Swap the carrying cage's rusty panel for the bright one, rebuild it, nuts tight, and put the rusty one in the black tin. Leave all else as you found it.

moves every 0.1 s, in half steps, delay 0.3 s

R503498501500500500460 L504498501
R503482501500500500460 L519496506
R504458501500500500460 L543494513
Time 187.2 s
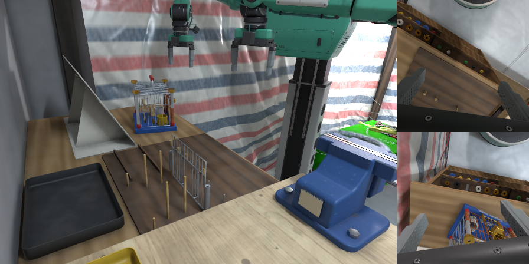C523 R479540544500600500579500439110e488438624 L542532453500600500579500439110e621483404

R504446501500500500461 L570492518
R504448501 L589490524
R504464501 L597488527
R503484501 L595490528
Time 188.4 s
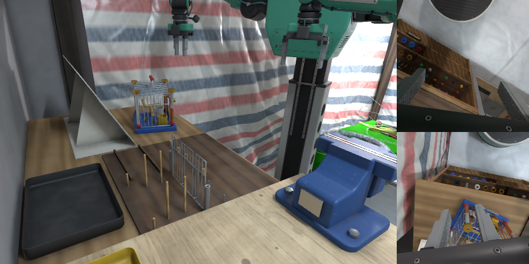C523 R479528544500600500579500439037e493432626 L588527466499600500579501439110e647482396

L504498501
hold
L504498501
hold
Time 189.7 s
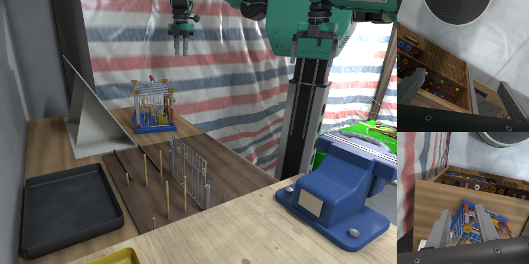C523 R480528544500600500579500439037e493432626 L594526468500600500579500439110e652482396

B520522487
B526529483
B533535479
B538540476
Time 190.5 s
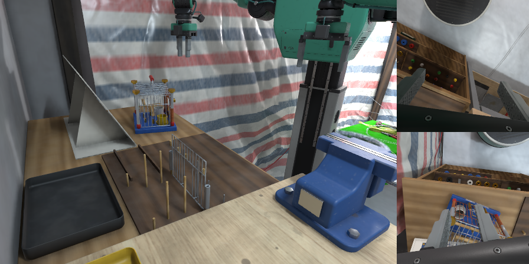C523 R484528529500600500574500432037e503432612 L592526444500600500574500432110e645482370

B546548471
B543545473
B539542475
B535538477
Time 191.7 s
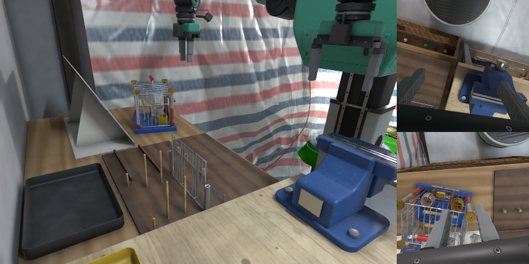C523 R488528493500600500559500420037e524431570 L578526389500600501559501420110e614482305

hold
hold
hold
hold
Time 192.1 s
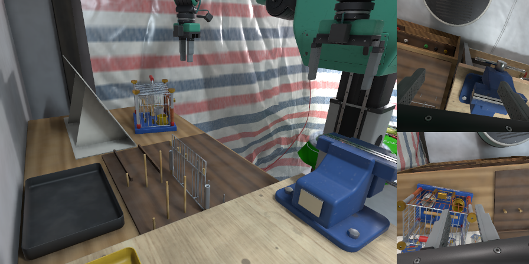C523 R488528494500600500559500420037e524432570 L578526390500600500559500419110e614482305

hold
hold
hold
R504498499500502500500
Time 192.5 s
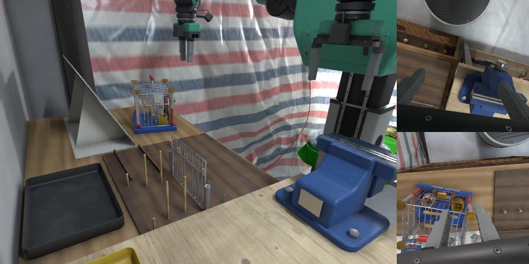C523 R488528494500600500559500420037e523432570 L578526390500600500559500420110e614482305

R503498501500504500500
R503498501500508500500
R503498501500512500500e497508503
R501498502500516500500
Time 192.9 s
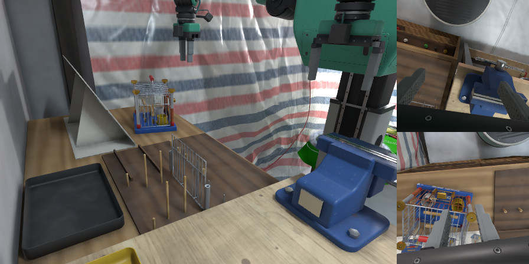C523 R488528494500600500559500419037e523432570 L578526390500600500559500420110e614482305

R501498502500520500500e498510505
R501498502500522500500e498512507
R501498504498526501500e500514506
R501498504500530500500e498514507
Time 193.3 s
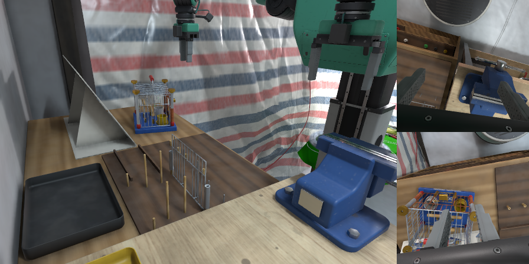C523 R487528494500600500550500413037e524432570 L578526390500600500559500420110e614482305

R501498504500534500500e498514507
R499498503500538500500e498516507
R499500503500540500500e496518506
R499500503500544500500e497520510
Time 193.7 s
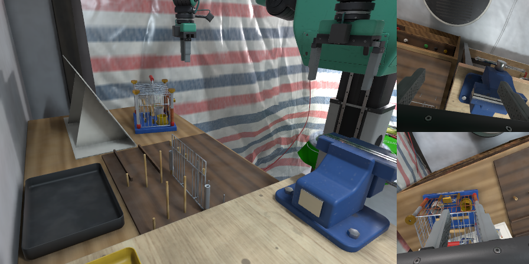C523 R487528495500600499531499405037e524434572 L578526390500600500559500420110e614482305

R499498504498546501500e501518508
R499500504500550500500e500520511
R499500503500550500500e497524510
R499500503499554498500e497526510
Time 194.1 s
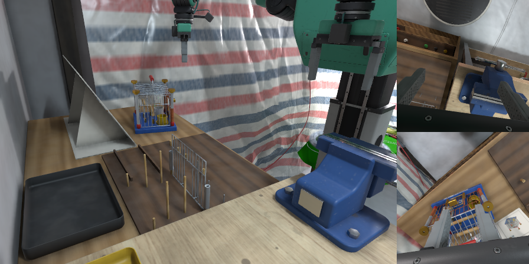C523 R486529496500600499499499400037e524437573 L578526390500600500559500420110e614482305

R497500503499556498500e497524510
R499502503499558498500e497524510
R498502501499560498500e494530508
R498500501500562500500e497528510
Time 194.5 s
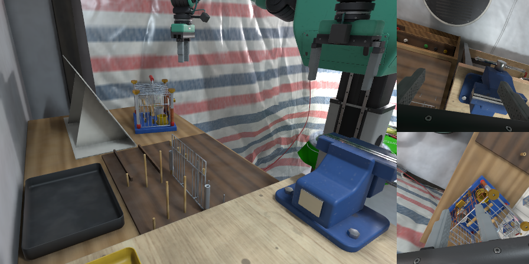C523 R485529496500600498460498409037e525442576 L578526390500600500559500420110e614482305

R498502501499566498500e496528506
R499502498499566498500e494530506
R499502498501568497500e491532505
R497502499501568497500e494528506
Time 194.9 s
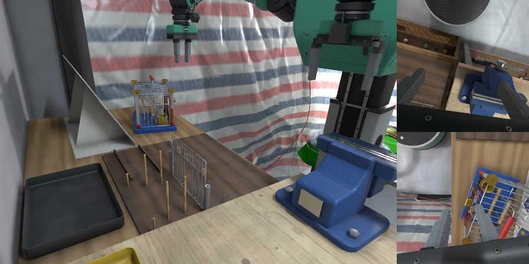C523 R484530497500600497423498437037e525447578 L578526390500600500559500420110e614482305

R497502497499570498500e493532505
R499502496499570498500e492532503
R499502496501570496500
R498502494501570496500e490530501
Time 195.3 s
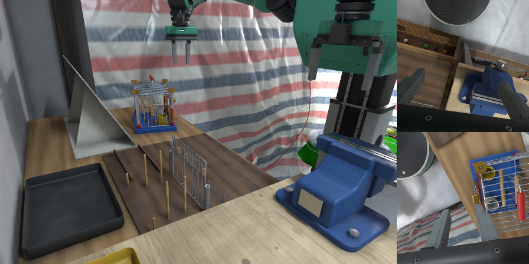C523 R483531497501600496401500484037e524452579 L578526390500600500559500420110e614482305

R498502494501570497500e490536501
R498502494501570497500
R497502492501572497500e489532500
R497502492501572496500e489536498
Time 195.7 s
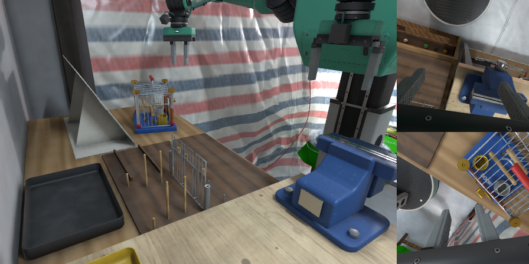C523 R482532496502600496407503536037e523457579 L578526390500600500559500420110e614482305

R497500491501570496500
R497500491503568497500
R499500490503568497500
R499500490503568497500
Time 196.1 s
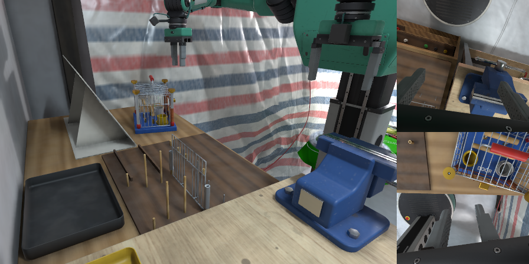C523 R480533494502600495440505580037e521464580 L578526390500600500559500420110e614482305

R499500490503566497500e483534493
R498500488502564499500
R495498487502564499500
R499500490503562497500
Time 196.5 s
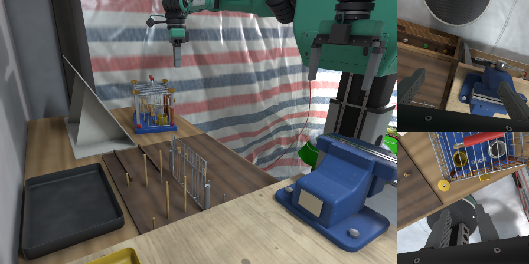C523 R479533492503600496487504599037e518468578 L578526390500600500559500420110e614482305

R498498488503560497500
R498498488502558499500
R498498488502554499500
R500498489504552499500
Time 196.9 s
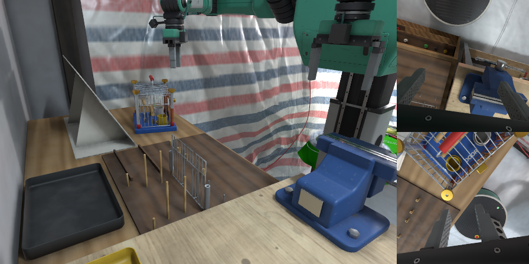C523 R478533489502600497535502594037e516473577 L578526390500600500559500420110e614482305

R499496490502550499500
R498496488502548499500
R499496490502546499500
R499496490503544501500e487510488 Le498500501
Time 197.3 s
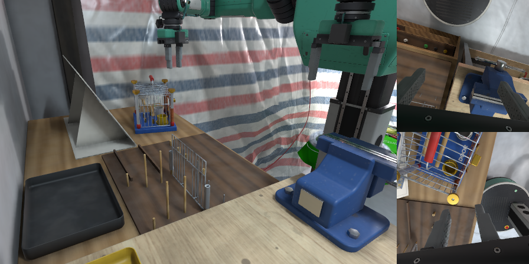C523 R477533487502600497569501572037e513476574 L578526390500600500559500420110e614482305

R499496490503540501500e486506490
R499494490503536501500
R499496492502534499500
R499496492500532500500
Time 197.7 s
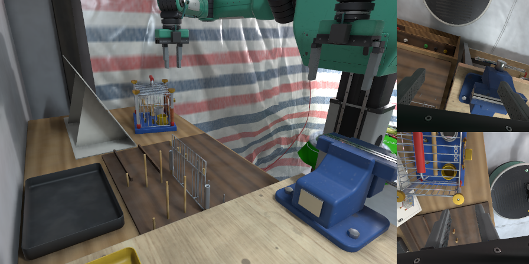C523 R476533485501600498590500544037e511479572 L578526390500600500559500420110e614482305

R502496493501528502500
R502496495503524501500
R502496495502520499500
R501498496500518500500
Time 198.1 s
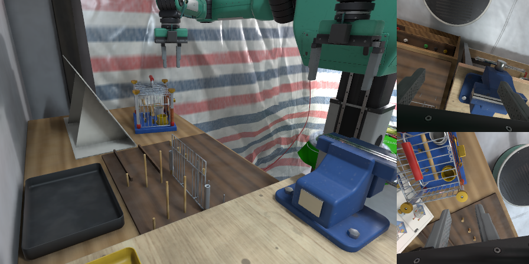C523 R475532483501600499598500520037e509480571 L578526390500600500559500420110e614482305

R501498496500514500500
R503496497500510500500
R503496497501508502500
hold
